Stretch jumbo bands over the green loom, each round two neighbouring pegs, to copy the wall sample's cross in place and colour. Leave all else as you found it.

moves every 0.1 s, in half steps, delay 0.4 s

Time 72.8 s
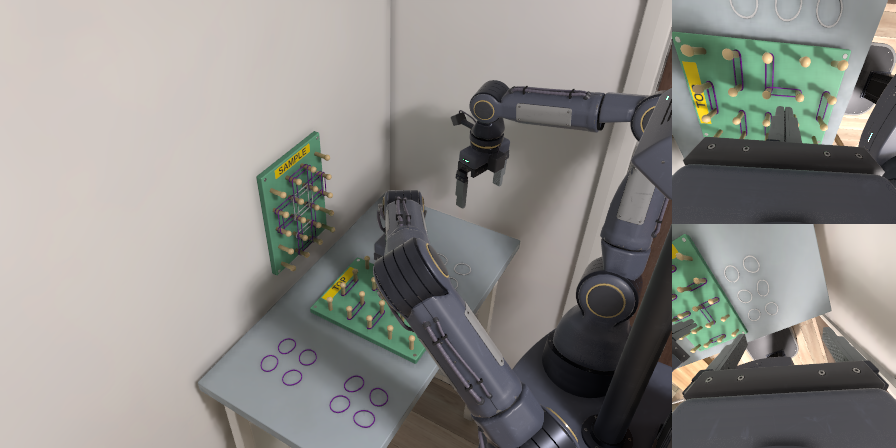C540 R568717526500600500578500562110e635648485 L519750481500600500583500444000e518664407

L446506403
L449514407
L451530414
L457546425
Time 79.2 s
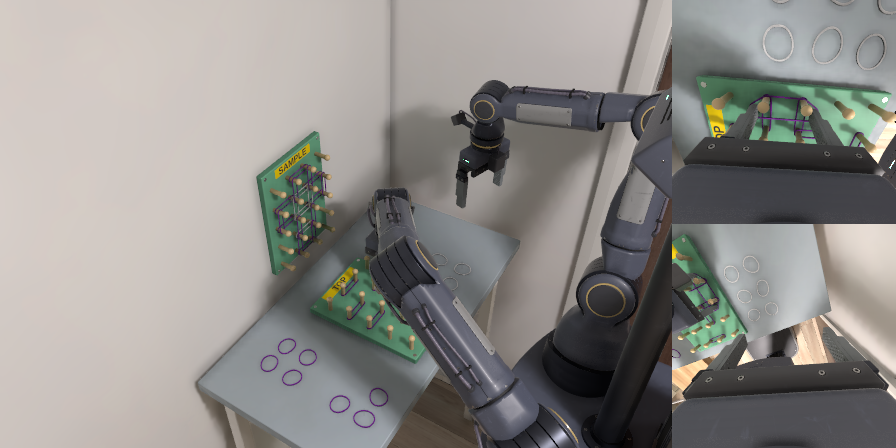C540 R568717526500600500578500562110e635648485 L518762503501600501583500444074e518679428

hold
L494498491498500503490
L494498491498500503490
L496498492497500500490
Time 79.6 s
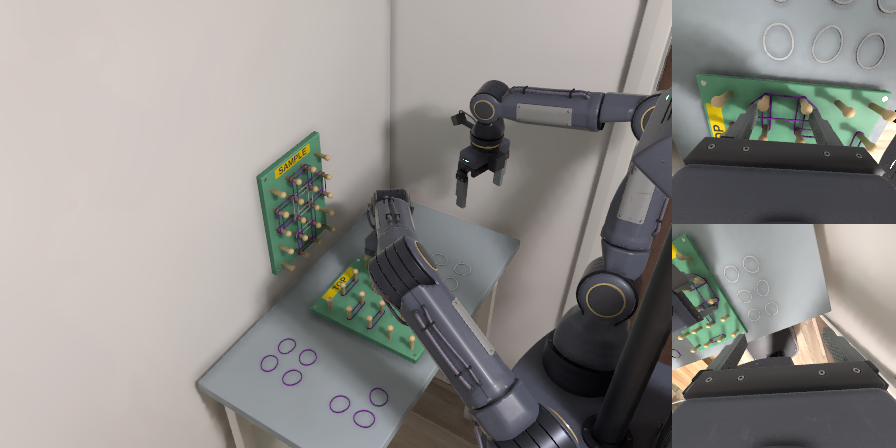C540 R568717526500600500578500562110e635648485 L518762503501600502583500444068e517679427

L496500492497500500490
L496498495499500502490
L498498496499500502490
L497498493499500502490
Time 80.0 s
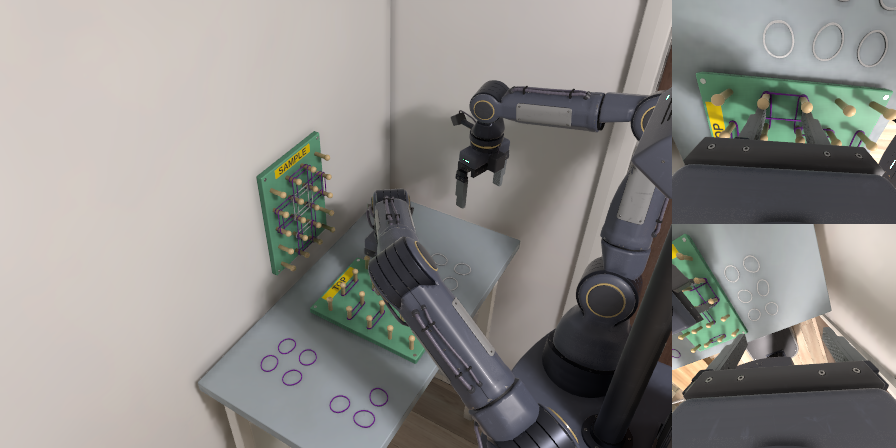C540 R568717526500600500578500562110e635648485 L517762503501600501583500444041e517679427

L497498493499500502490
L496498495499500502490
hold
hold
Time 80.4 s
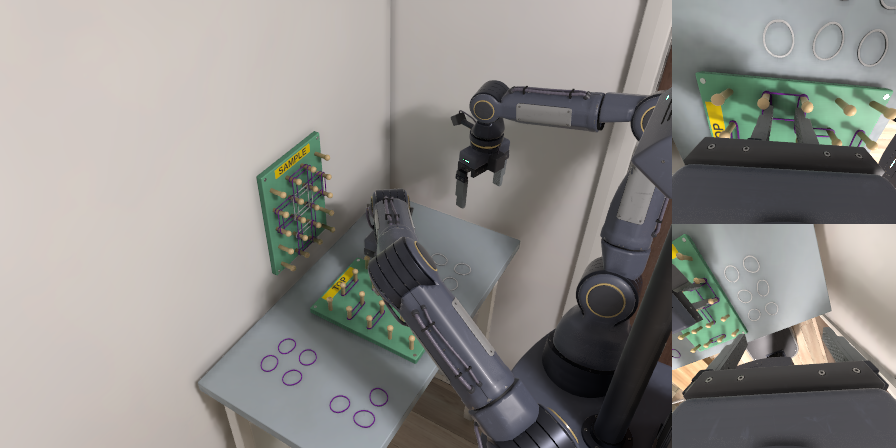C540 R568717526500600500578500562110e635648485 L517762503501600501583500444023e517679427

L501496498
L505496506
L510494514
L513492516
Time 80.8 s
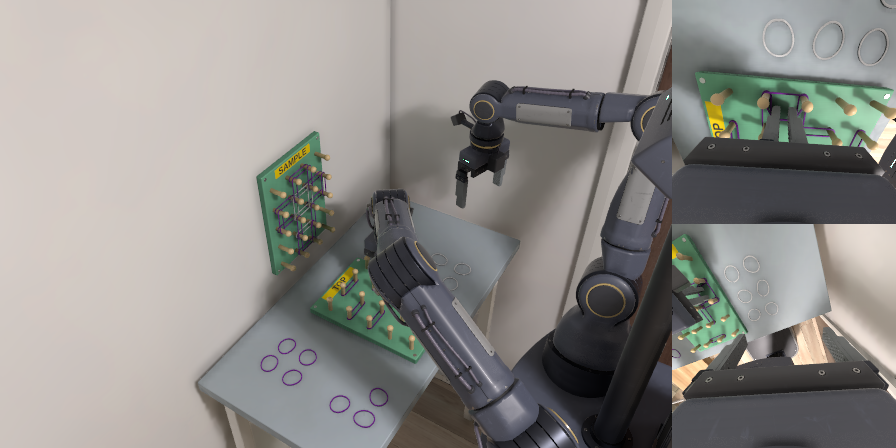C540 R568717526500600500578500562110e635648485 L517762503501600501583500444011e517679427

L515492520
L518492523
L516478519
L511450513
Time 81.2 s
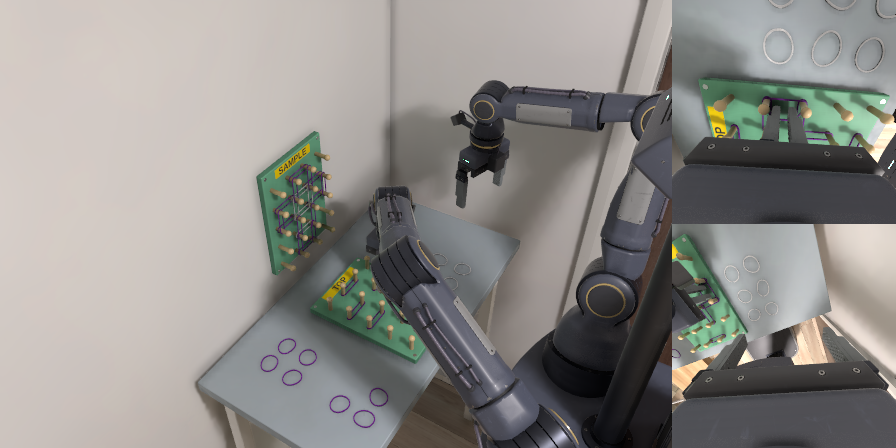C540 R568717526500600500578500562110e635648485 L519761505500600501583500444011e519679429

L507446505
L503470500
hold
hold
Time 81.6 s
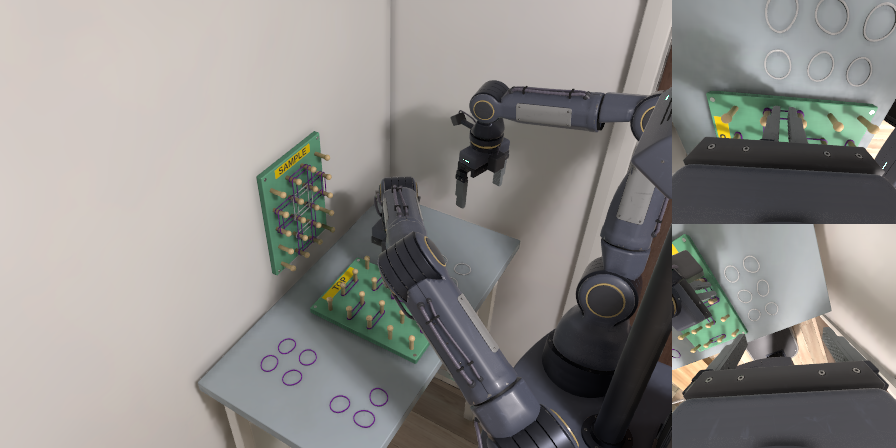C540 R568717526500600500578500562110e635648485 L522758510500600500583500444011e522681433

hold
hold
L489490485500500500489
L474484471
L451486448
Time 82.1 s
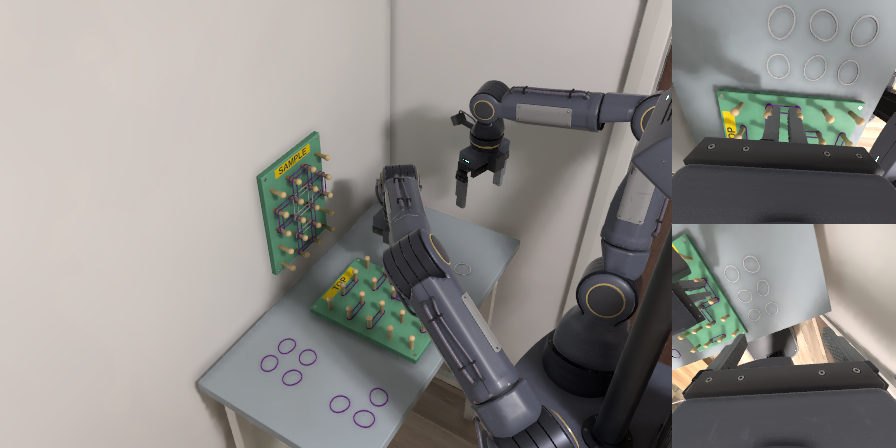C540 R568717526500600500578500562110e635648485 L522752510500600500583500444011e523679433

L435494429
L426496418
L424498417
L423498418
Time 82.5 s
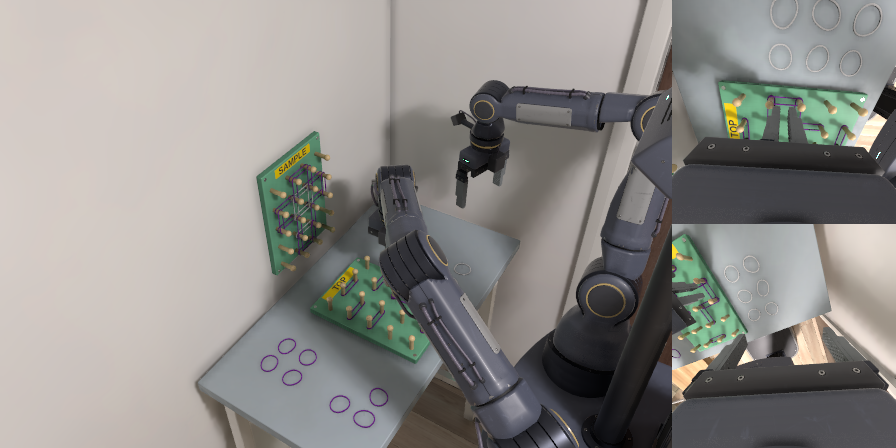C540 R568717526500600500578500562110e635648485 L518750506500600500583500443011e522677430

L425498419e468490435
L423500418e470494435
L423500415e474494437
L425504419
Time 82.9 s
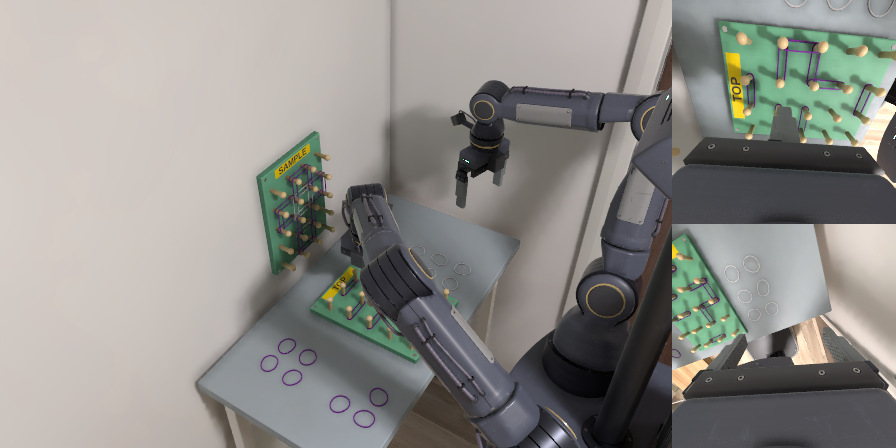C540 R568717526500600500578500562110e635648485 L502750489500600501583500444000e514672416

L428514422
L431532424
L440544435
L460550457
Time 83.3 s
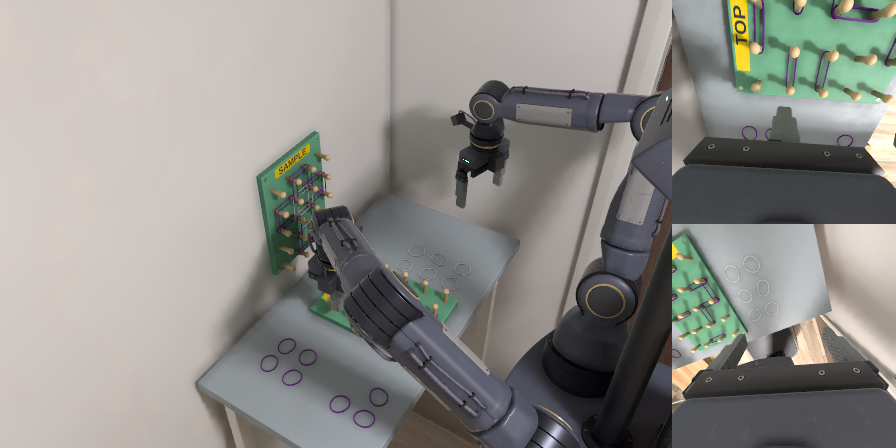C540 R568717526500600500578500562110e635648485 L486750472500600501583500444000e508670401

L482544480
L496524495
L500506497
hold
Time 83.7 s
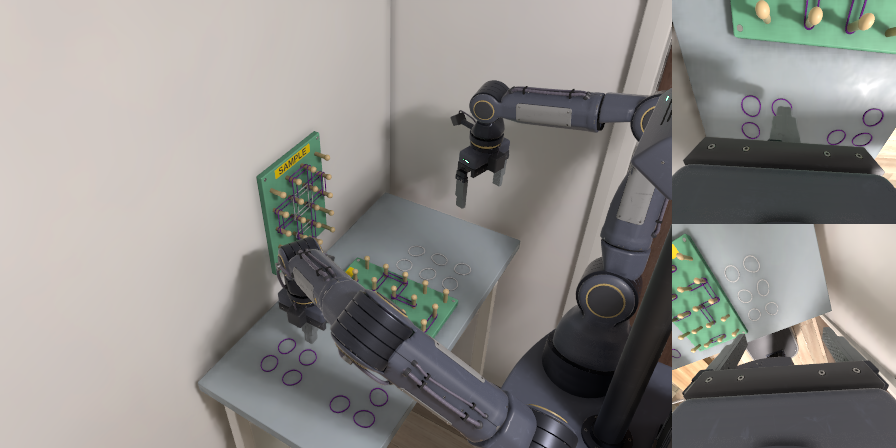C540 R568717526500600500578500562110e635648485 L471758457500600500583500444000e503671391

hold
hold
hold
L503498500
L503498502
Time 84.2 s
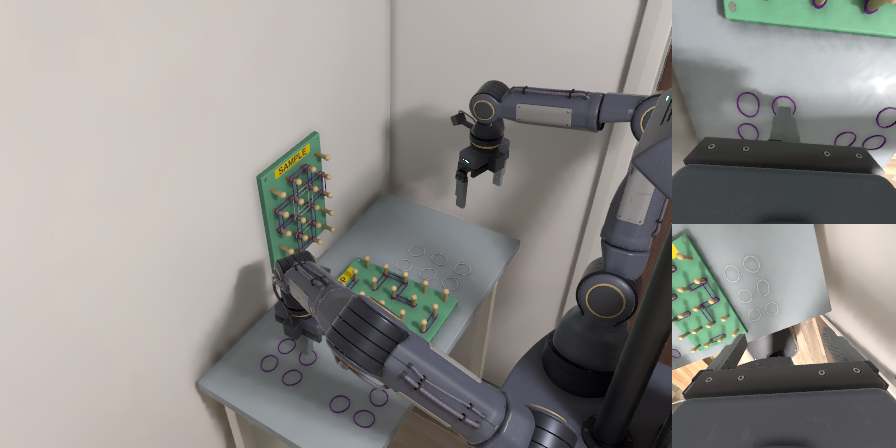C540 R568717526500600500578500562110e635648485 L470762456500600500583500444000e501673391

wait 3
L499512494
L497524493
L499526494
L501518498
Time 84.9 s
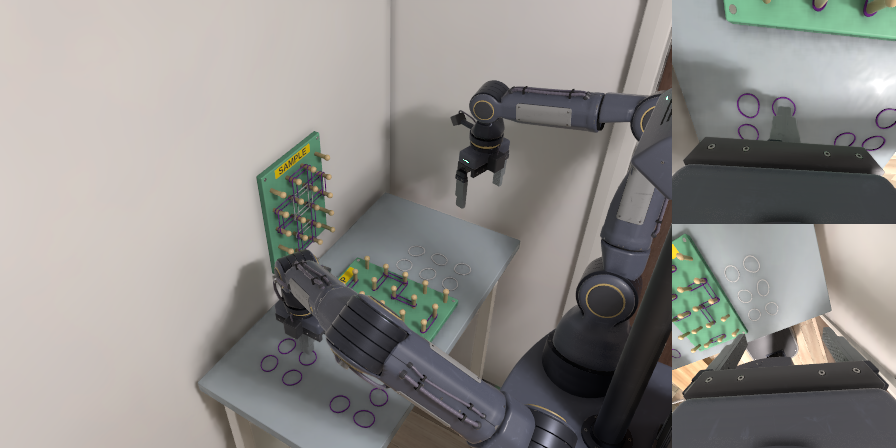C540 R568717526500600500578500562110e635648485 L470762457500600500583500444000e501673391

L501510498
L501506498500500500532
hold
hold
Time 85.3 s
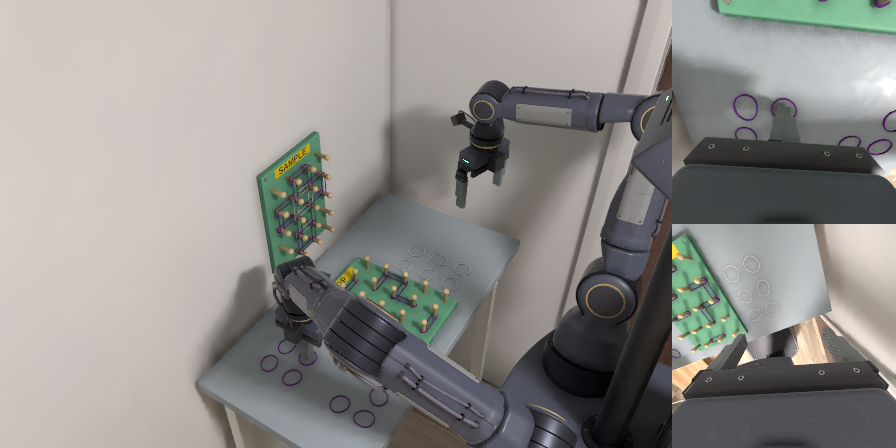C540 R568717526500600500578500562110e635648485 L470766456500600500583500444000e500674392

hold
hold
hold
hold
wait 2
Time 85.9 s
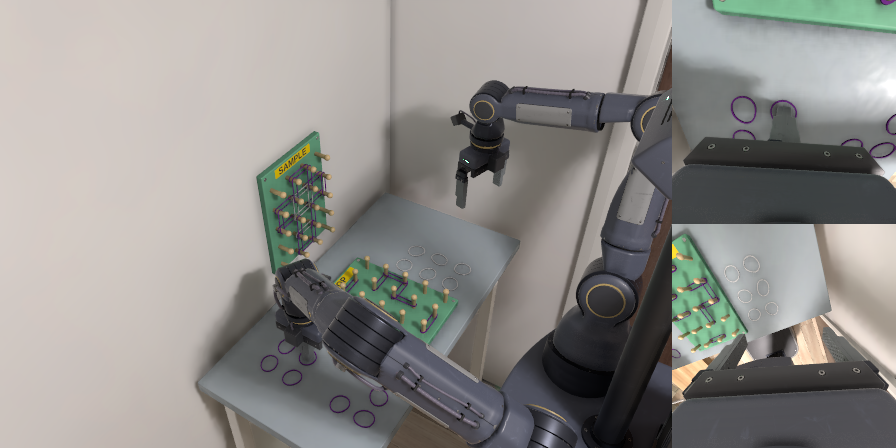C540 R568717526500600500578500562110e635648485 L470768456500600500583500444000e500674392

L494504501
L494502501
L496488499
L500468500
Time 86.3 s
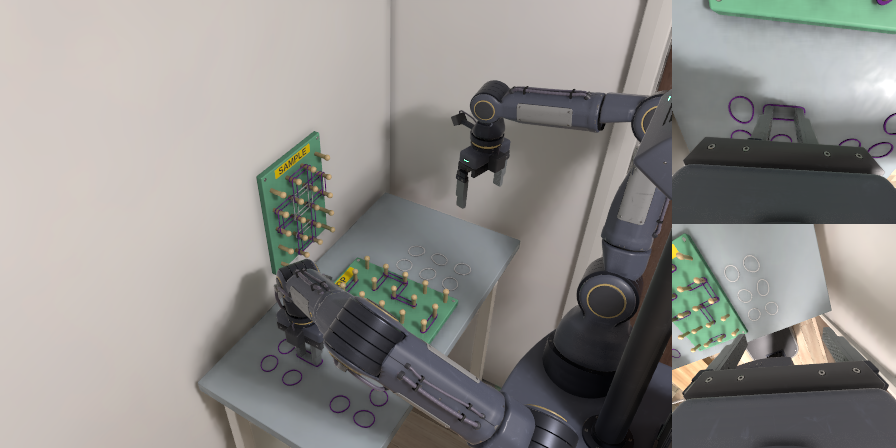C540 R568717525500600500578500562110e635648485 L471768455500600500583500444031e500674392

L507438507
L516420519500500500540
L530430541500500500540
L545448564500500500540
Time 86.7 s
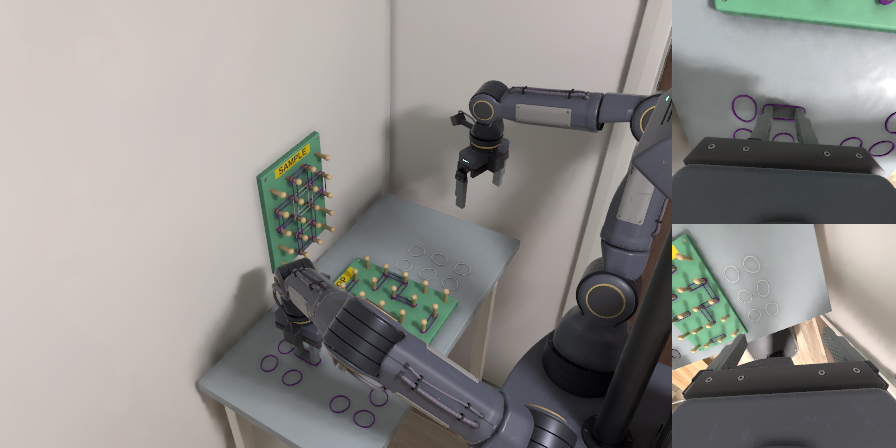C540 R568717526500600500578500562110e635648485 L470766456500600500583500444031e500674392

L551472576500500500540
L554488580
L557496582
L557498582
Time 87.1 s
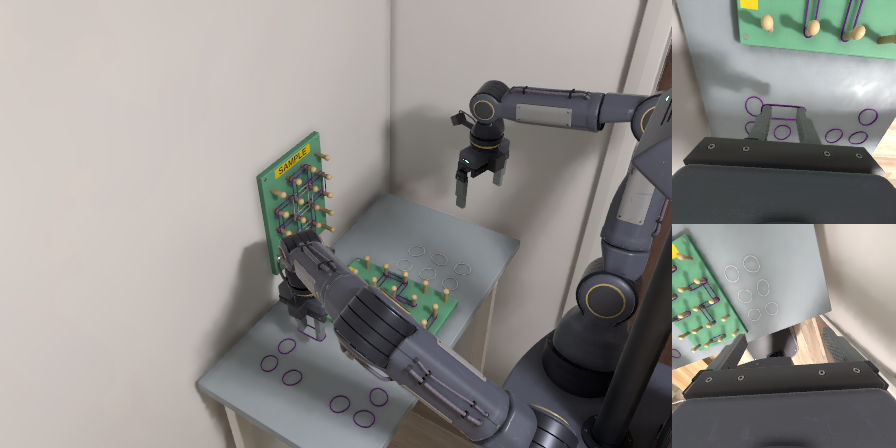C540 R568717525500600500578500562110e635648485 L474752462500600500583500444042e504670393

L555500581
L557500582e519530570
L555500578e522532569
L549504572e525532565
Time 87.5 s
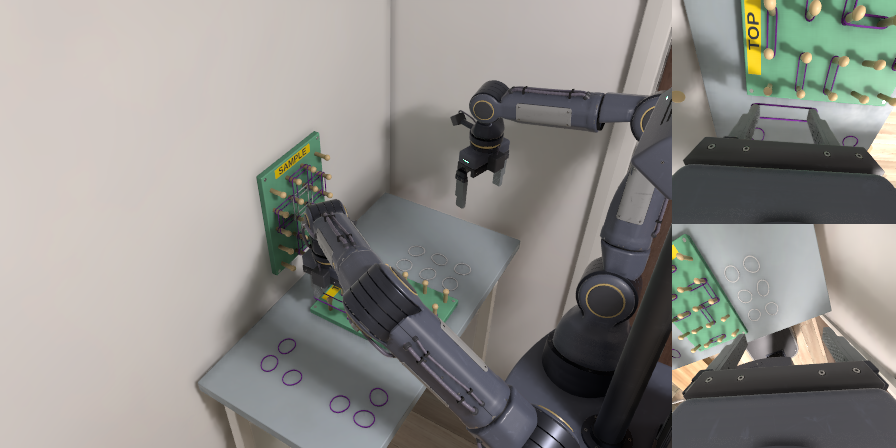C540 R568717526500600500578500562110e635648485 L486749480500600500583500444069e508671405

L538510554e520526551
L522516531e510520531
L509510511
hold
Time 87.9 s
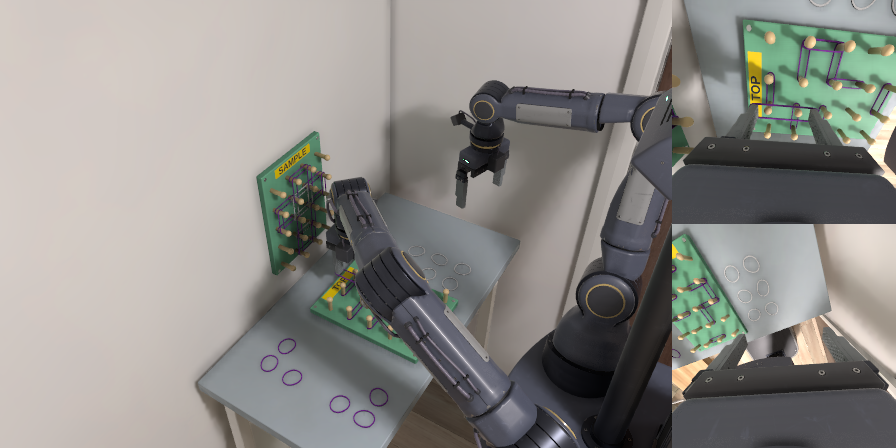C540 R568717526500600500578500562110e635648485 L498750498500600500583500444073e512677420

L501498498
hold
L500500497
L501508496
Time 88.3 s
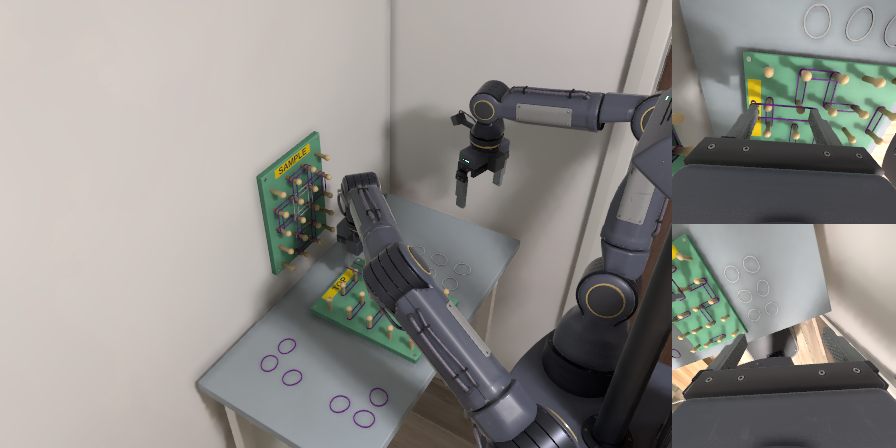C540 R568717526500600500578500562110e635648485 L502752504500600500583500444073e515681428

L501520496
L501530498
L501534498
L500532497
L497526493
L490514483
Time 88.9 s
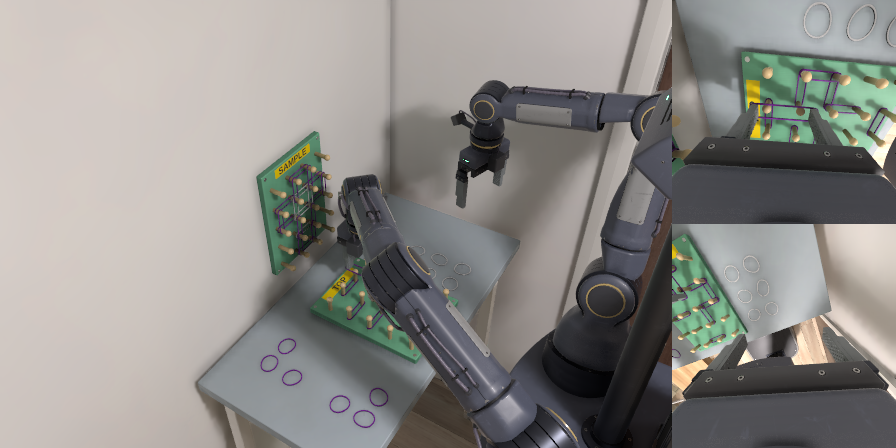C540 R568717526500600500578500562110e635648485 L502754504500600500583500444073e515682428

L483502473
L484496474
L486498478
hold
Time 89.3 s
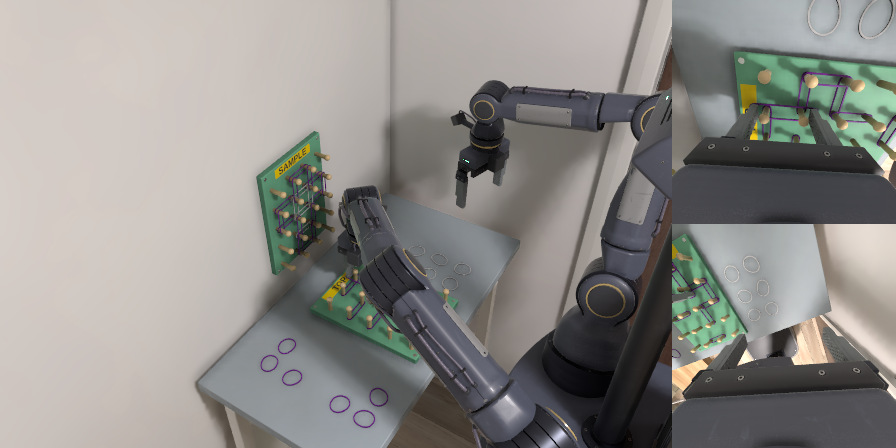C540 R568717526500600500578500562110e635648485 L502761504500600500583500444073e514684428

L492498487498498503490
L493498490498498503490
L493498490497500500490
L494500491497500500500
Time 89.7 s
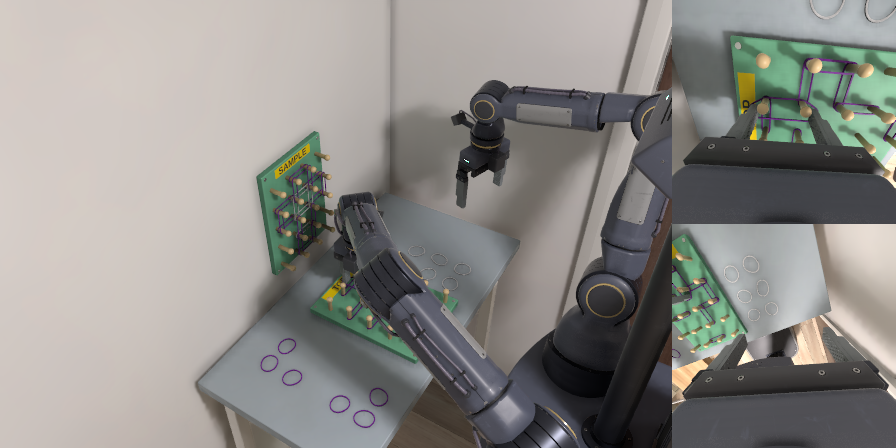C540 R568717526500600500578500562110e635648485 L500762500501600501582500443073e512682425

hold
L496498492498498503490
L496498492498498503490
L494498491499500502490
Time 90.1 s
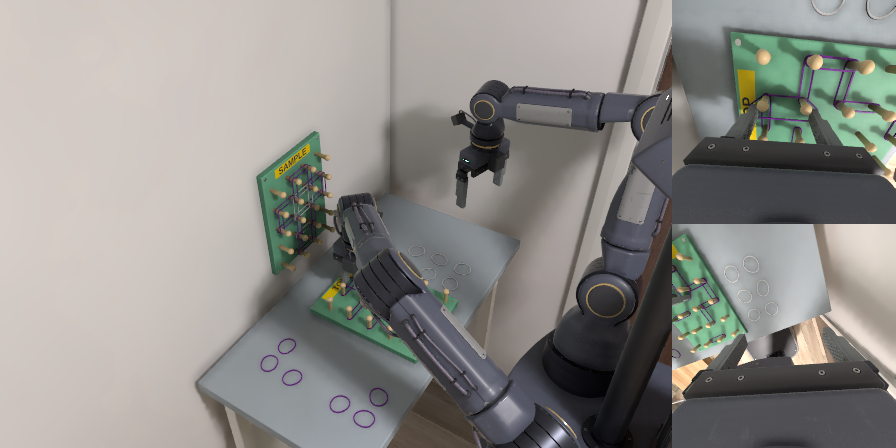C540 R568717526500600500578500562110e635648485 L500762500501600501583500444073e511682424

hold
L496498492497500500490
L496500492497500500490
L496500492497500500490
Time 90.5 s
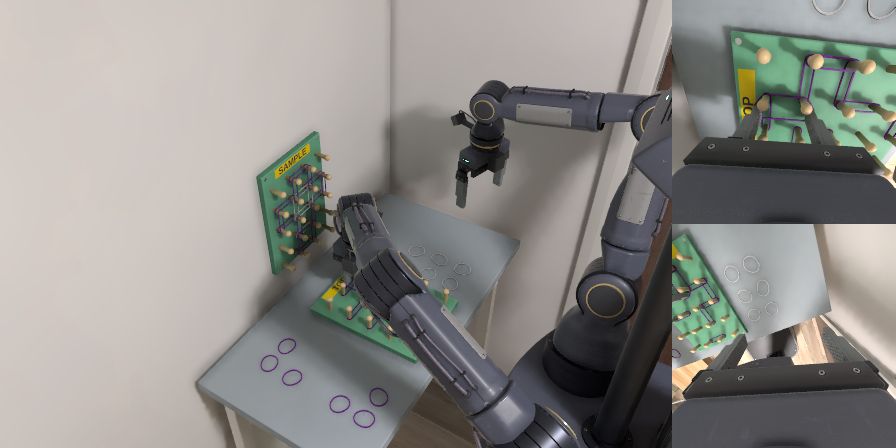C540 R568717526500600500578500562110e635648485 L499762500500600501583500444062e512682424

hold
L497498493498498503490
L497498493499498502490
L496498495499500502490
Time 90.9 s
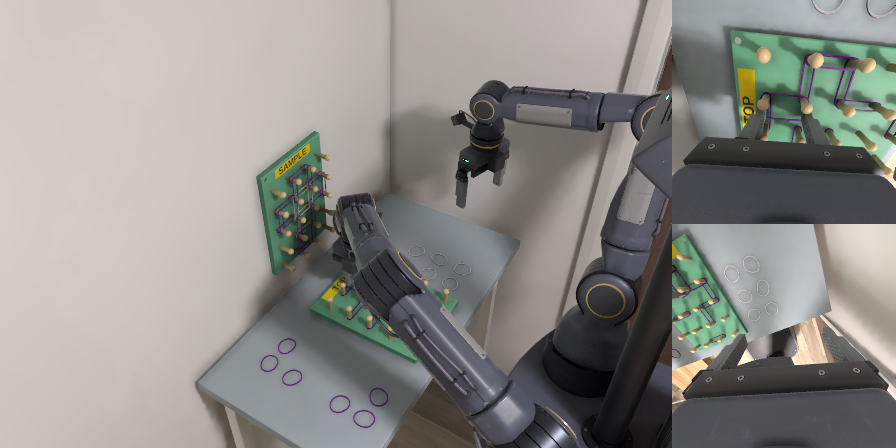C540 R568717526500600500578500562110e635648485 L499762500501600501583500444051e511682424

L495500494499500502490
L497500493499500502490
L497498493497500500490
L497498493497500500490
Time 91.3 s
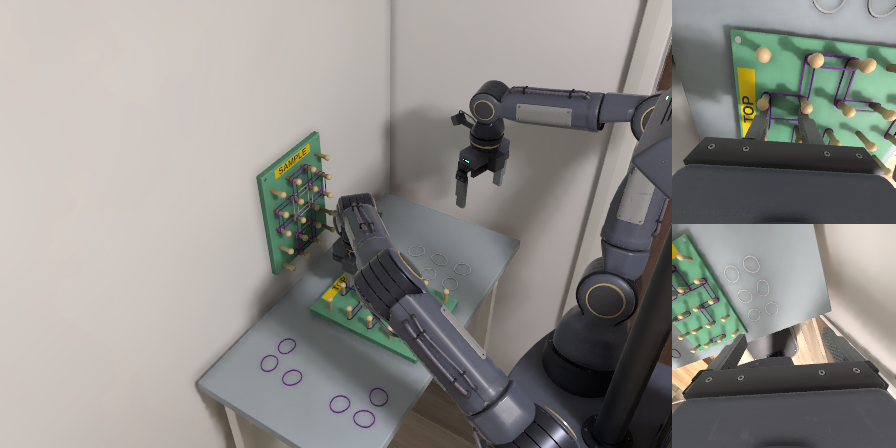C540 R568717526500600500578500562110e635648485 L499762499500600501583500444036e511682424

L497500493499500502490
hold
hold
hold
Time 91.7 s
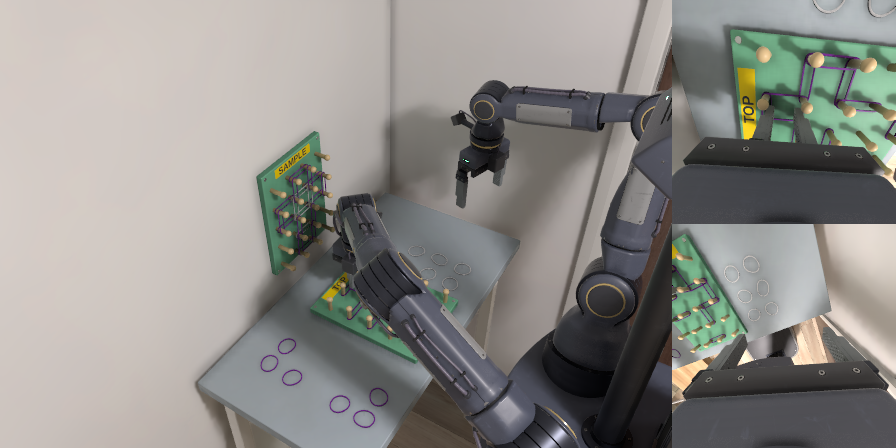C540 R568717526500600500578500562110e635648485 L499762499500600501583500444021e511682424

L496498495
hold
L501498498
L505496506
